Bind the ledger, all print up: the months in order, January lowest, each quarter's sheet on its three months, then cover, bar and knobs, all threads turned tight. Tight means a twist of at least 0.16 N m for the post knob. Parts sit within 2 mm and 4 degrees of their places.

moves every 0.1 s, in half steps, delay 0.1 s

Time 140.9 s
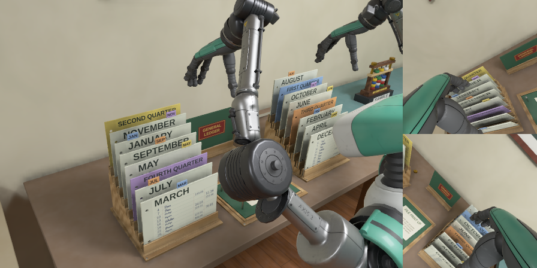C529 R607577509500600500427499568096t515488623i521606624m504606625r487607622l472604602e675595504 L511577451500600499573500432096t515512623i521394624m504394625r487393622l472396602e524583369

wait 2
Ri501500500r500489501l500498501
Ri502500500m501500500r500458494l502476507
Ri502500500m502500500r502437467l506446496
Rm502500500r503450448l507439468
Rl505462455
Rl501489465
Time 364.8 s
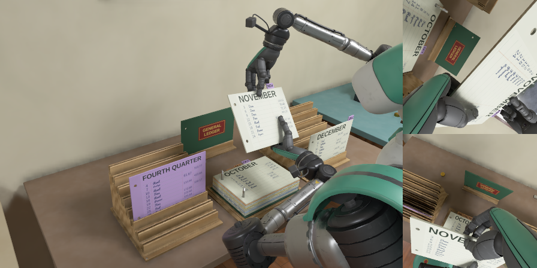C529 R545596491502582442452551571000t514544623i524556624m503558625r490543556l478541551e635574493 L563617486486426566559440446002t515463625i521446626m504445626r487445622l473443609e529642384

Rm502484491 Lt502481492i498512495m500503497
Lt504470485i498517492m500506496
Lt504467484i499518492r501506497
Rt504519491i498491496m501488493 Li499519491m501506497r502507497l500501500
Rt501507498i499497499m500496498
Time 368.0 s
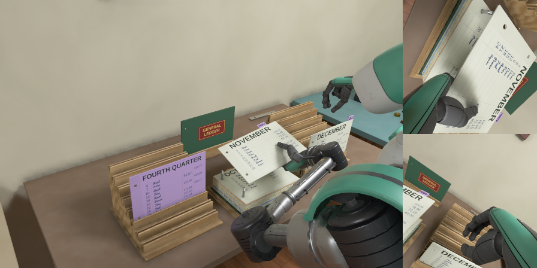C529 R612617513482597517447476581012t515534624i524560626m506560625r490540566l478539559e705602452 L569644492467493594517401498000t517459624i521445627m505448624r488453621l473450609e534639390

R564556541521500507500 L505520512478502483500e500476521
R546540528516500504500 L504514509485502487500t498473487e499482513
R523520515 L500508504491500492500
R509508505504500500500
hold
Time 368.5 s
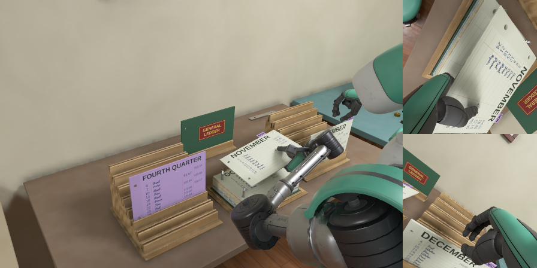C529 R624628521479593531448463576012t515534624i524560626m506560625r490540566l478539559e710608433 L570649494467511594505401513000t517459624i521445627m505449624r488453621l473450609e534634394

hold
R495516504 L490504490500496504500e486490501
R491534511 L478512483498494508500e474480501
R490542513 L473516483497492510500e475480500
R491540511 L480516487e485486498
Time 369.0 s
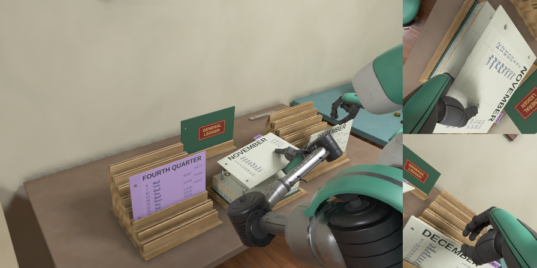C529 R624632522478593531448462576012t515534624i524560626m506560625r490540566l478539559e710608434 L568650492465511593508401514000t517459624i521445627m505449624r488453621l473450609e531632394

R496538507e497510505 L491512492498496503500e491494500
R499536502e498510499
R500532500e497512498 L501500498
R500528500
R501518498 Lt497473487m500504498
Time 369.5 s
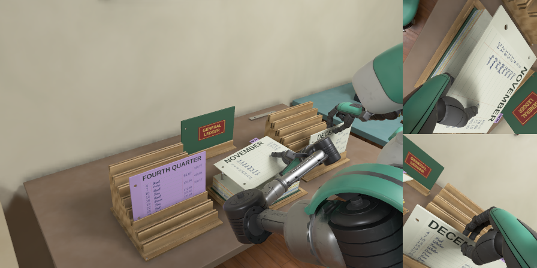C529 R622642524478592531448462576012t515534624i524560626m506560625r490540566l478539559e709610435 L565652490462511592510402516000t517459624i521445627m505449624r488453621l473450609e529630394

hold
hold
hold
Rt500505500i500494500m500496500 L500504500
L499510502
Rt500505500i500493499m500496500 L499514502501500498500
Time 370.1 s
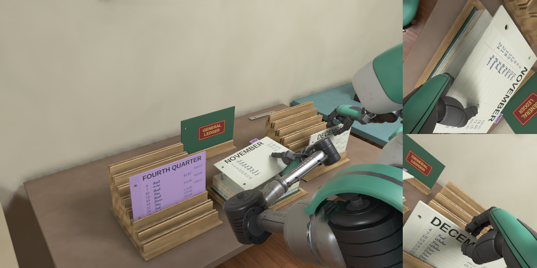C529 R622644524478592531448462576007t515536624i524558626m506559625r490540566l478539559e709611435 L565653490462511592510402516000t516460624i521445627m504449624r488453621l473450609e529631394

Rt500505500i500494499m500496500 L500514500
Rt500500499i499498500m500496501 L500516500
Rt500500499m500495500 L500516500
Rt501510497i498495498m500498498 L500518500
Rt502523492i498490496m500494495r500501498l501500498 L500516500
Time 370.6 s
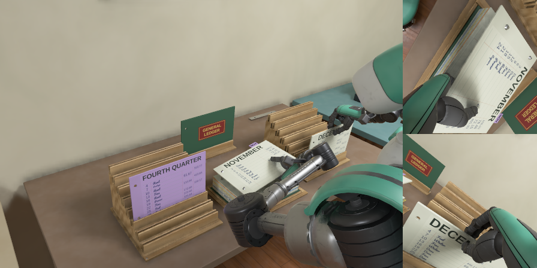C529 R622644524478592531448462576003t515536624i524554626m506554626r490540566l478539559e709611435 L565657491462511592509402515000t516460624i521445627m504449624r488453621l473450609e530632393

Rt504533485i497485493m499489492r500500497 L501510498
Rt504532484i496483492m499486492l501501497 Lt496473487i498525488r500501499
Rr500500497
Rr500500497l501500498
Rr500500497l500500498
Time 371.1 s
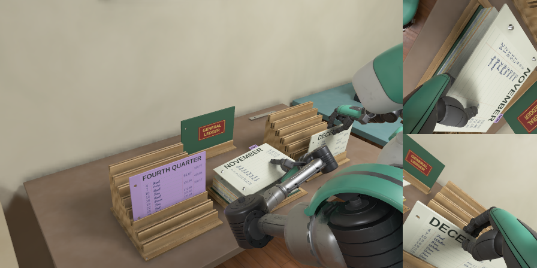C529 R623644524479593531448462577000t516540624i528553626m507554625r490540562l479540556e709611435 L565659490462511592509402515000t516460624i522446626m504448624r487452621l473450609e530633393

Rr500500497l500500498
R497498501
Rr500501497l500501498
R497498501
hold
Ri491483492r499501499l500501498
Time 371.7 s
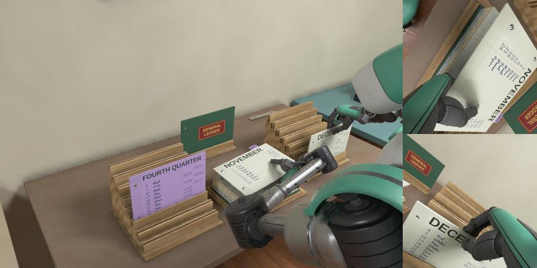C529 R622644524479593531448462577000t517540624i528553626m507554625r491541557l479541552e709611435 L565659490462511592509402515000t516460624i522446626m504448624r487452621l473450609e530633393

R500498500
L500494500504500497500
Rr500501499 L502484501505500491500
L502484501506500490500
hold
L499500502
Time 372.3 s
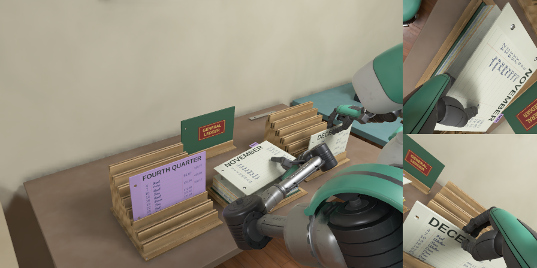C529 R622644524479593531448462577000t517540624i529553625m507554625r490542556l478542551e709611435 L565657491462510592504401512000t516460624i522446626m504448624r487452622l473450609e529633392

L498504499
L498506499
Rt503532484i491482491r500501500 L498506499
L500506500
L501508498
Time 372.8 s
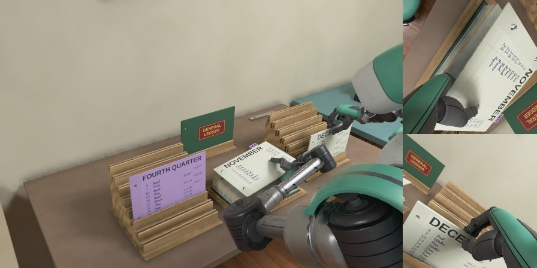C529 R622644524479593531448462577000t516540624i524554626m507554625r490543556l478542551e709610435 L565658491462510592504401512000t516460624i522446626m504448624r487451622l473450609e529633392

hold
hold
hold
L498492499501500498500t496473487m500504498r501503498
L498484499504500497500
L498486499504500497500
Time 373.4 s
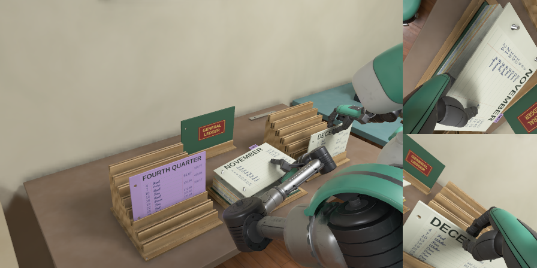C529 R622644524479593531448462576000t515541624i521554626m507554625r490543556l478542551e709610435 L565659491462510592503401512000t516460624i522446626m504448624r487451621l473450609e529634392

Rt504530485i499482492 L500496500
L500502500
L500504500
L501504498
L501506498
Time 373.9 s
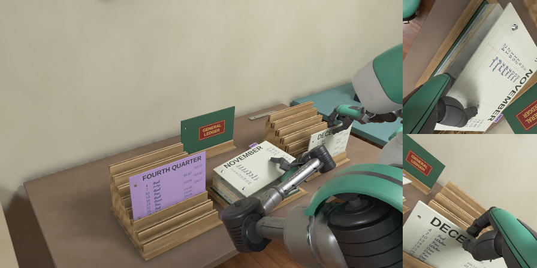C529 R622644524479593531448462576000t515540624i520554626m507554625r490543556l478542551e709610435 L565658491463509592502401510000t516460624i522446626m504448624r488451621l473450609e528634391

L501506498
L500506500
hold
hold
Rt503530485m498485491
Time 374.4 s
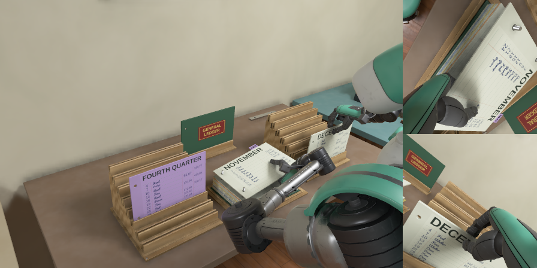C529 R622644524479593531448462576000t515540624i520554626m507554625r490543556l478542551e709610435 L565659491462509592502401510000t515460624i522446626m504448624r488451621l473450609e528634391

hold
L500498500501500498500t497480492i498519492m500503499r500502499
Rm501487492 L499496497507500488500t498493498i499506498m500501500r500501500
R500496500 L497494496514500478500t500501500i501499500m500499500r500499500l500499500
R500478500500500500500 L497492496519502474500i502498500r500499500l500498500
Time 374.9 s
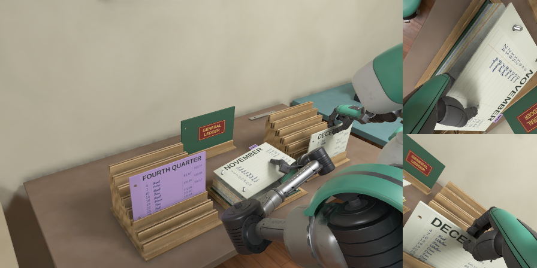C529 R622644524478593531447462576000t513541624i520554626m502554625r490543556l478542551e709610435 L565659490463508592499400508000t515461624i519446626m504448625r487450622l473450609e528635390

R500454500498500499500 L499490497518500476500t500501500i501498500m500498500r500498499l500497500
R499426502495500497500e501484519 L503490502513498489500t500502500i500498500m500498500r500498500l500497500
R498406503491502495500e497482535 L509494509504496505500t500505500i500494500m500494500r501496499l499493500
R494392503489502491500t504529486i500481491m504488493e490478554 L514494512500496516500t500511500i500487500m500489500r500486500l499485500
R487390499485500489500e484476569 L513494514499494518500t499514500i500486500m500488500r500482500l499483500
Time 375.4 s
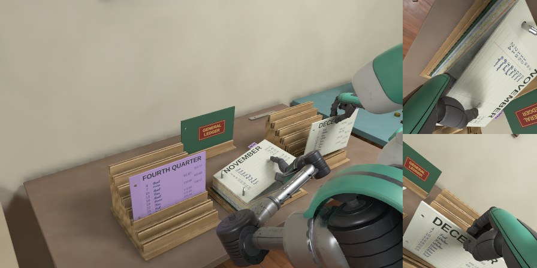C529 R622630525480594528447466578000t513541624i519554626m501553624r490543556l478542551e709607439 L565657491463502593486401496006t516464625i521442627m504444625r487446622l473446609e526638386

R470392488485498489500e476472580 L513492514501494519500i500491499m500489500r501486499l500486500
R454402476487500490500e468468585 L514496512499494518500m500492500r500491500l501492500
R435416464491500492500t502530486i499483492e457462588 L521492519500498516500r500497500
R422434456492500493500 L533494523500502512500m500499500
R413450451493500496500 L546496521503506504500r500501500
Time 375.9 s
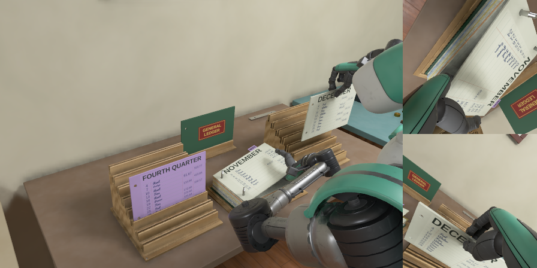C529 R614605520488598517445479581000t514540624i520553625m503553624r490543556l478542551e702599459 L569655495459496591502400496035t515478624i521428626m504428625r488427621l473427610e533635393

R409456449493500496500i500481491 L556496511503510499500
R409460446495500497500 L562500475499510497500i499501499
R409458446495500497500 L564502439496508495500i499502499
R410458445495500497500t501531485i497486494 L564504414e520546468
R410458445496500495500i497489495m502488494 L558502413500500500500e537566454
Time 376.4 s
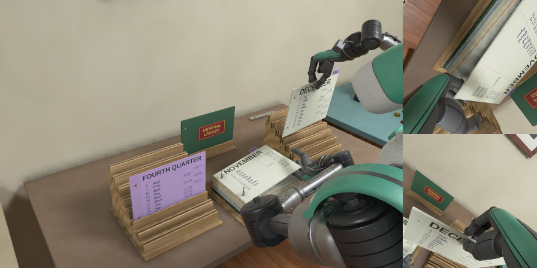C529 R591594507491599511444486582000t513539625i524551625m503554624r490543556l478542551e685588479 L584655492465496594502400496035t515478625i521428625m504428625r488428621l473426610e539636396

R410460447496500495500e398444546 L526488441509498508500e527556456
R408466451491500495500i497487494e394444534 L490474474519498515500i500501500e505534466
R410482463484500488500e394450525 L467466493528498520500i501500501e489520471
R415500475473498483500 L463468496529498521500e485516473
R429514488471500479500 L466470495531498522500e484516471
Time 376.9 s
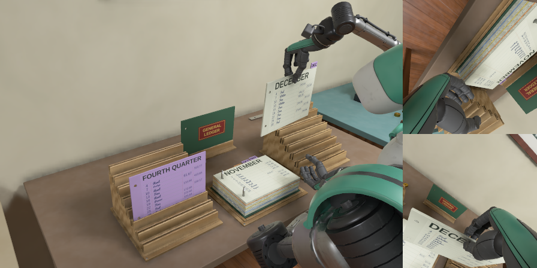C529 R568585494497600503444496582000t513540624i522552625m504554625r490543556l478542551e658575490 L588651480466483592510402485034t515478625i521429625m504428625r488428621l473426610e543647386

R443520495469500478500 L468476491531498522500e485518469
R450524499468500480500 L467482489530498524500e485518466
R452524500468500480500t503530485i498486494m501486493 L467486489530498524500e485514466
R450524499470500481500 L467488489529498521500e480506475
R452526500472500480500 L467488489529498521500
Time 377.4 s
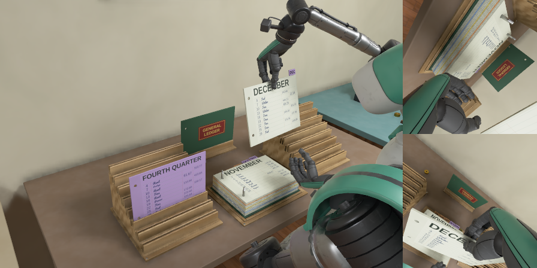C529 R553590492517595475446530579000t513540624i523552625m506554625r490543556l478542551e636571492 L579643477470452583529413460034t515478625i521429626m504428625r488428621l473426610e539651378

R459522500476500482500t503531485i497489495m495484491 L466488490531498522500
R470516499482500487500 L466488490531498522500
R485506498490500494500 L466486490529498521500
R496502500 L469486490528498520500
L474490493522498517500
